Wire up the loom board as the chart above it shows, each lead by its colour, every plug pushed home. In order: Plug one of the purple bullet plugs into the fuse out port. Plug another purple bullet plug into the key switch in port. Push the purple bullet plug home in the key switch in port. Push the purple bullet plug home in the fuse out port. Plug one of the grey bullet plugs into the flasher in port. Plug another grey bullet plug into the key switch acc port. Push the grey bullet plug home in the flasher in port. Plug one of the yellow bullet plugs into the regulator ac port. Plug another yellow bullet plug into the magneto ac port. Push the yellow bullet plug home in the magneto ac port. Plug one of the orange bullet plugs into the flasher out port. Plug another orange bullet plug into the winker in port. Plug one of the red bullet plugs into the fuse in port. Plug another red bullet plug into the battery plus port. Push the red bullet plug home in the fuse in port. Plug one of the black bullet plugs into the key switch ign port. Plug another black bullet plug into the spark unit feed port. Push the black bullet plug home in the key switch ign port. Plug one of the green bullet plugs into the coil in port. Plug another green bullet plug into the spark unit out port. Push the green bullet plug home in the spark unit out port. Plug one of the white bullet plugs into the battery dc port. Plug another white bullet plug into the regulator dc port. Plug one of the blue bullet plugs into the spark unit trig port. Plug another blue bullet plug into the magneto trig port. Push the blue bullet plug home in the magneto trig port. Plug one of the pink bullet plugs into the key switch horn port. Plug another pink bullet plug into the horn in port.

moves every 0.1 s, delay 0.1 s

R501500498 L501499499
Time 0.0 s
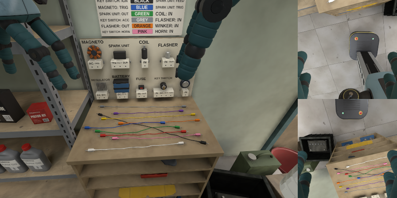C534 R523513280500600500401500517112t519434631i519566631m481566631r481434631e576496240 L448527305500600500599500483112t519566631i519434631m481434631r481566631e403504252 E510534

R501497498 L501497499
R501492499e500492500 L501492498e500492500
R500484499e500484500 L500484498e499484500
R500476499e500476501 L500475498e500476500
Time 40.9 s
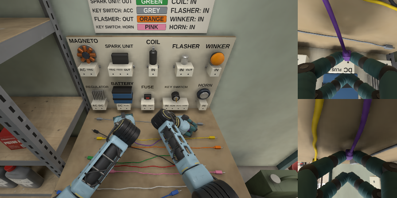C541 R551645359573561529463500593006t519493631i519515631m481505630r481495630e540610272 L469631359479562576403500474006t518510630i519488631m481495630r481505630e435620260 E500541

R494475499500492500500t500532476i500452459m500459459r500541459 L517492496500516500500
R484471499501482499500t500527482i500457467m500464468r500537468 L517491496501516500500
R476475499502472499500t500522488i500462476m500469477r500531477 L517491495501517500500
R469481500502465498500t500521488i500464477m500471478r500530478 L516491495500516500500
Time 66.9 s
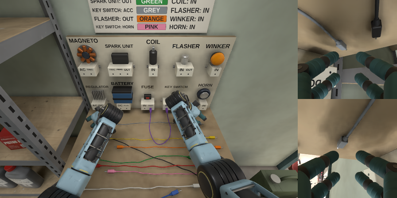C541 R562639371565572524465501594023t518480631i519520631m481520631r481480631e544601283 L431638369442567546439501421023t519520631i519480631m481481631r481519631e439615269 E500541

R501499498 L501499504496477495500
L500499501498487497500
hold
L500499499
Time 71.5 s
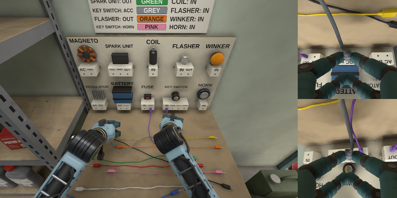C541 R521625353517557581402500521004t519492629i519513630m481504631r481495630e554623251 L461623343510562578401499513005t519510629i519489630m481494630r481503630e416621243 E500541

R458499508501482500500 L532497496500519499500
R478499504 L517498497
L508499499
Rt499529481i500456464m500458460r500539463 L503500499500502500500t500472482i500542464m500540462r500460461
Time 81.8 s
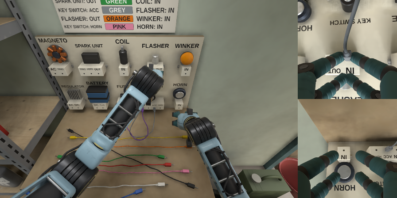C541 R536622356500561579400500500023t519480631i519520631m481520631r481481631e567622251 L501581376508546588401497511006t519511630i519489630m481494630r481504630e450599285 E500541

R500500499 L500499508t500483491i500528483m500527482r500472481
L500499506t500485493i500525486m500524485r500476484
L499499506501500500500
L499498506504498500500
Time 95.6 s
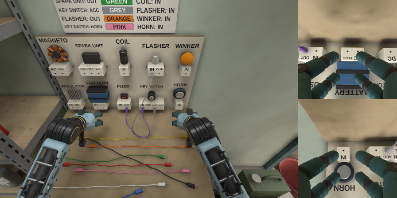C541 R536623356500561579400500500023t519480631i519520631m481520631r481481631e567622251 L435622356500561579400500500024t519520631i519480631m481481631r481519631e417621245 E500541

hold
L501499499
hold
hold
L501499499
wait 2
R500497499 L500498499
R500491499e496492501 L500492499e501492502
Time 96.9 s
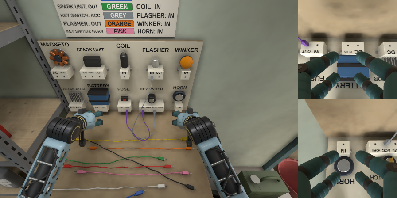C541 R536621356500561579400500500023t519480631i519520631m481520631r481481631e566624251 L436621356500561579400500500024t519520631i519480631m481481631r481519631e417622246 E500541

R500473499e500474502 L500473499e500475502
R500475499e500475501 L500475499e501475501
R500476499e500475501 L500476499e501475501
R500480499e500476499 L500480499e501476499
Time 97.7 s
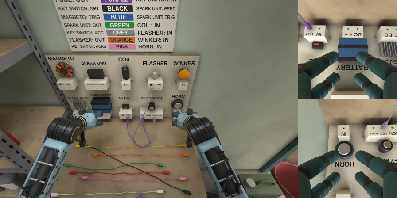C541 R536623356500561579400500500023t519480631i519520631m481520631r481481631e566623251 L436622356500561579400500500024t519520631i519480631m481481631r481519631e417621246 E500541

hold
R500498499500500500500
hold
Re508497504
Re517495507
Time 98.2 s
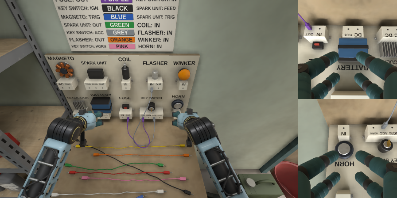C541 R536622356500561579400500500023t519480631i519520631m481520631r481481631e566623251 L436622356500561579400500500024t519520631i519480631m481481631r481519631e418621245 E500541

R500501498500501500500e520493509 L499500499500499500500
R498509497500507500500e506497505 L496504497500493500500
R495517496499515500500 L491509496500486500500
R490529493499524500500 L485516494499477500500
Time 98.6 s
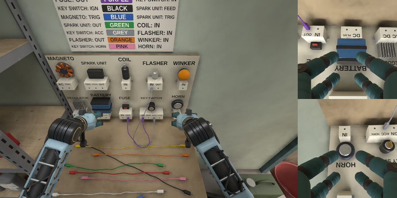C541 R535624356504561579400500505023t519480631i519519631m481520631r481481631e571621253 L435623356496561579400500495024t519520631i519480631m481481631r481519631e418621245 E500541

R487536491500532500500 L480521493500470500500
R485541490500536500500 L478524492500466500500
R484541490500537500500 L478525492500465500500
R486534491500531500500 L478525492500464500500
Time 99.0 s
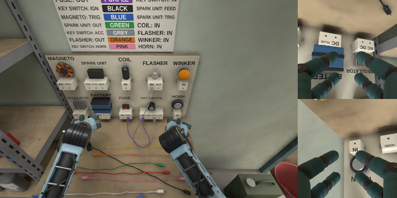C541 R532637353533562571409500542023t519480631i519519631m481520631r481481631e558623253 L428631354470562573408501461024t519520631i519480631m481481631r481519631e427624244 E500541

R489525493500523499500 L478525492500464501500
R495513495500513500500 L478524492500463501500
R498506497500506500500 L478524491500464501500
L478524492500464500500
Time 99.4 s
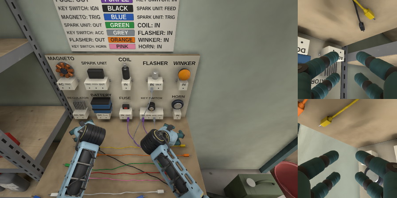C541 R529646351550562560423500564023t519480631i519519631m481520631r481481631e545621255 L419640351442562553433500426024t519520631i519480631m481481631r481519631e437624247 E500541

L479526492499464499500
L481529493498465496500
L483531494498467493500
L489528496498473490500
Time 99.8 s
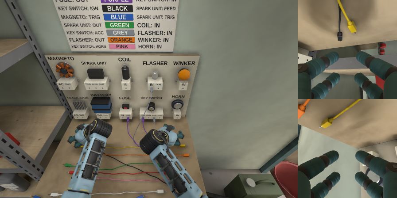C541 R529646351551562560424500564023t519480631i519519631m481520631r481481631e545620255 L410650348427564523470500405024t519520631i519480631m481481631r481519631e444621257 E500541

L494523497498481490500
L499513498498490492500
hold
L501501499
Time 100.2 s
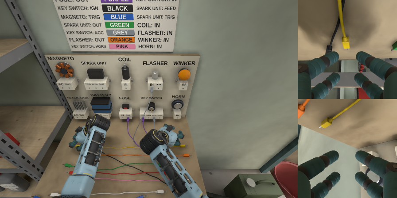C541 R529646351551562560423500564023t519480631i519519631m481520631r481481631e545620255 L408658346431572506491500400024t519520631i519480631m481481631r481519631e446616266 E500541

hold
hold
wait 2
L497503500501502505500
L493509501502503510500
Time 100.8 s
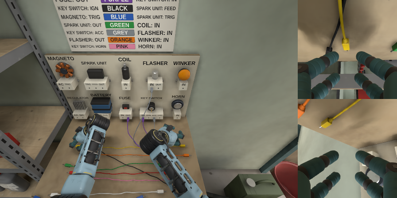C541 R529646351551562560423501564023t519480631i519519631m481520631r481481631e545620255 L408658347431572506491500400024t519520631i519480631m481481631r481519631e446616267 E500541

L492514502502503512500
L493516501501503510500
L496513501
L499510500
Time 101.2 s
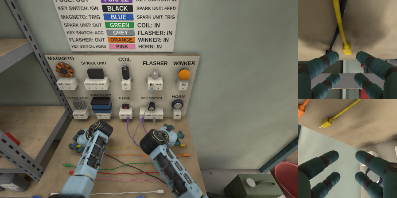C541 R529646351551562560423500564023t519480631i519519631m481520631r481481631e545620255 L405663348423563509488500401024t519520631i519480631m481481631r481519631e444616267 E500541

L501505499
hold
hold
L500500499500500500500
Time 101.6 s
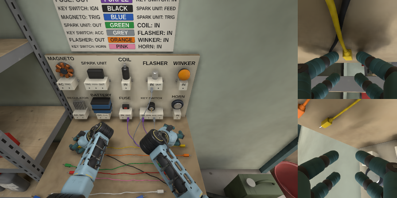C541 R529646351551562560423500564023t519480631i519519631m481520631r481481631e545620255 L405665348422562510487500401024t519520631i519480631m481481631r481519631e444616267 E500541

Li500501500
Lt500499500
R501500499500501500500 L501500499t500494500i500505500m500505500r500495500
R506503498500508500500e503497510 L502500499
R513507498500516501500e501493518 L503500499t500494500i500505500m500505500r500495500
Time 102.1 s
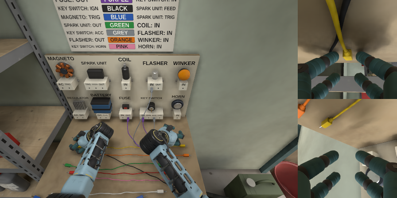C541 R529646351551562560424500565023t519480631i519519631m481520631r481481631e544620255 L405665348422562510487500401022t519519631i519480631m481481631r481518631e444616267 E500541

R520516498499526503500e497487527 L503500499t500494500i500505500m500505500r500495500
R523523498497532505500e492482532 Lt500494500i500505500m500505500r500495500
R518527498495529508500e493482531 Lt500494500i500505500m500505500r500495500
R511525499494521510500 Lt500499499i500501500m500505500r500495500
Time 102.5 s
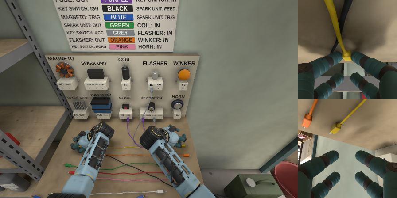C541 R535651350563564544443499582023t519480631i519519631m481520631r481481631e544617263 L406665348422562510487500401010t518512632i519486631m481488631r481512631e444616267 E500541

R505516499495511508500 Lm500505500r500495500
R501507499 Lm500505500r500495500
Lm500505500r500495500
Lm500506500r500494500
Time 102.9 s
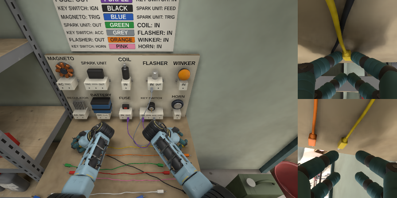C541 R538658350564572528460500592023t519480631i519519631m481520631r481481631e542613269 L406665348422562510487500401010t518512631i519486632m481493631r481507631e444616267 E500541

Lm500507499r500493499
L501498499t500485493i500523489m500523486r500477486
L502489499500503500500t500472483i500541471m500540466r500460466
L504479499500507500500t500468478i500546462m500544456r500456456
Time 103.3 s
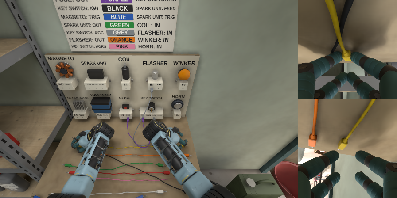C541 R538658350564572528460500592023t519480631i519519631m481520631r481481631e542613269 L406665348422562510487500401008t518511631i519487631m481494633r481505633e444616267 E500541

L507475498500516500500t500473484i500540471m500539466r500461466
L511478498500524500500t500479489i500533479m500533475r500467475
L514483498500530501500t500478488i500535477m500535473r500465473
L515486499501533501500t500474484i500539471m500539467r500461467
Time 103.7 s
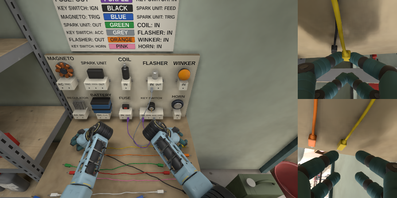C541 R538658349564572527460501592023t519480631i519519631m481520631r481481631e542613269 L408658348425563522471500404005t518509630i519488631m481495632r481505632e443620259 E500541

L515488499500533501500t500471481i500543466m500542461r500458461
L515489499500532500500t501468478i500546460m500544455r500456455
L514491499500527500500t501466475i500548454m500546449r500454449
L510493499501520500500
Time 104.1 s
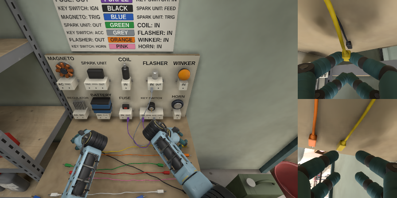C541 R538658350564572528460500592023t519480631i519519631m481520631r481481631e542613269 L414654349439562549437499423005t518509630i519488631m481495632r481504632e438624246 E500541

L506495499501512500500
Lt499468477i500547458m500545453r500455453
Lt499472482i500542466m500541462r500459462
Lt500477487i500537475m500536471r500464471
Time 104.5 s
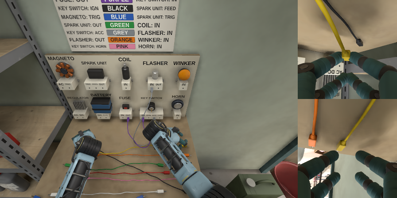C541 R538658350564572528460500592023t519480631i519519631m481520631r481481631e542613269 L417652349450562560423500436004t519509630i519488631m481496632r481504632e433625240 E500541

Lt500482491i500529483m500529480r500471480
Lt500483492i500528484m500528481r500472481
hold
R501500499
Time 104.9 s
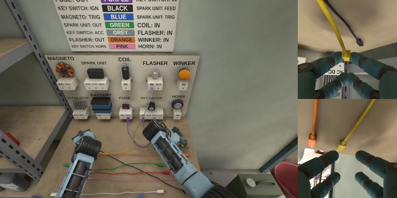C541 R538658350564572528460500592023t519480631i519519631m481520631r481481631e542613269 L417652349450562560423500436005t518509630i519488631m481495632r481505632e433625240 E500541

R502500499
hold
hold
hold
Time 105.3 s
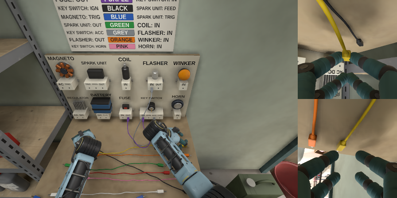C541 R538658350564572528460500592023t519480631i519519631m481520631r481481631e542613269 L417652349450562560423500436006t518510630i519488631m481495632r481505632e433625240 E500541

R508504498502506495500
R514509498504511491500
R517514498504513489500
R514515499503511491500
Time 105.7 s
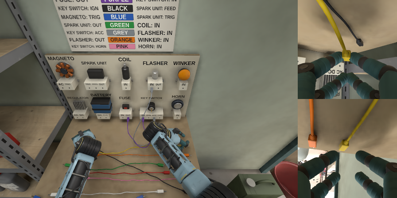C541 R541660349570567524467500595023t519480631i519519631m481520631r481481631e541612270 L417652349450562560423500436006t518510630i519488631m481495632r481505632e433625240 E500541

R509513499
R504510498501503498500
hold
L501499499
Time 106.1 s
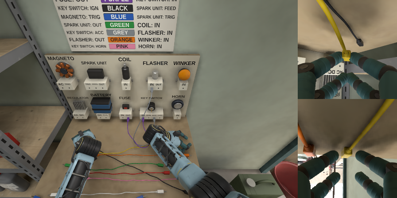C541 R544665349576562520475500597023t519480631i519519631m481520631r481481631e538607275 L417652349450562560423500436006t518510630i519488631m481495632r481505632e433625240 E500541

R501500499
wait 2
Rt499504500i500495500m500496500r500505500
R500500500
Ri500495500m500496500
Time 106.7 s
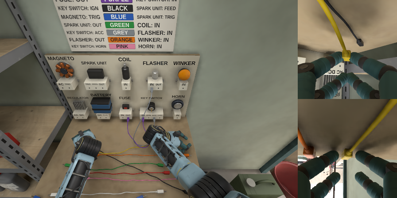C541 R544665349576562520475500597021t519481631i519519631m481519631r481482631e538607275 L417652349450562560423500436006t518510630i519488631m481495632r481505632e433625240 E500541

Rt500504500i500495500m500496500r500505500
Ri500495500m500496500r500505500
Rt500504500i500495500m500496500r500505500
Rt500504500i500494500m500496500r500505500
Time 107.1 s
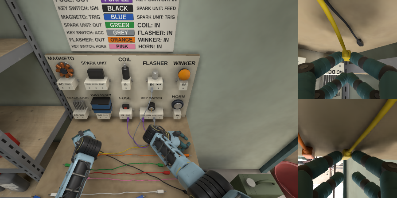C541 R544665350576562520475500597011t518486631i519514631m481514631r481488631e538606276 L417652349450562560423500436006t518510630i519488631m481495632r481505632e433625240 E500541

R501500498t500499500i500500499m500496500r500505500
Ri500500499m500496500r500505500 L503497498500503500500
Rm500496500r500504500 L506495497500506501500
Rm500495500 L509491495501510501500
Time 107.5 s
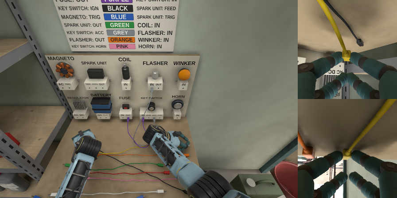C541 R544665350576562520475500597011t518486631i519513631m481510631r481493631e538606276 L417652349450562561423500436006t518510630i519488631m481495632r481505632e433625240 E500541

R500497498500499500500m500497500r500501500 L510490494502513501500
R499485498500496500500t500514494i500478489m500479488r500521487 L510488494502514500500
R498472498500491500500t500527485i500461473m500464471r500538470 L508489494501515500500
R495466495500481500500t500524487i500465477m500466474r500535473 L504489497501515500500
